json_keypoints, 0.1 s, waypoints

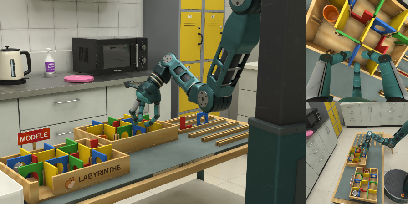R 527 135 110, 28 14 -95, 27 -96 -6, 31, tips 0 -26 152, 19 11 152, -20 12 152. Base. Camera -803 724 486, 88 -42 -20, -43 -90 0
{"arm": {"points": [492.8, 118.2, 223.5, 520.0, 159.7, 111.4, 533.8, 111.1, 108.1], "thumb": [0.0, -25.7, 152.1], "index": [19.0, 11.0, 151.5], "middle": [-20.1, 11.6, 151.6]}, "base": [0.0, 0.0, 0.000]}

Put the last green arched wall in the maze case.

{"arm": {"points": [488.0, 91.3, 253.8, 518.0, 130.1, 141.2, 527.9, 77.9, 138.3], "thumb": [0.0, -26.0, 153.1], "index": [21.8, 12.1, 152.6], "middle": [-22.1, 13.1, 151.8]}}
